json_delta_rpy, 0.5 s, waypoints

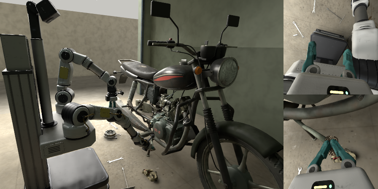R 640 -39 235, 76 17 -63, 22 -98 -1, 0. L 337 34 602, 0 0 -100, 0 -100 0, 72. Camera -72 -1007 1013, 51 82 -27, 85 -52 2

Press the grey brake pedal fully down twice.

{"right": {"position": {"x": -1.0, "y": -9.3, "z": 64.2}, "rotation": {"roll": -0.6, "pitch": 0.8, "yaw": -0.1}}, "left": {"position": {"x": 1.1, "y": -0.4, "z": -0.7}, "rotation": {"roll": 0.0, "pitch": 0.1, "yaw": 0.0}}}
